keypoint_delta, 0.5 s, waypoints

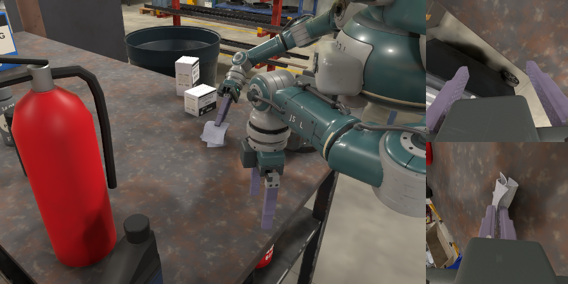R 21 511 937, -34 64 -69, 28 77 57, 4. L 91 429 472, 0 100 0, -13 0 99, 80. Camera 1440, 0 53 85, 100 -1 0

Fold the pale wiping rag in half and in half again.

R438431451569580570562563596 L500499500
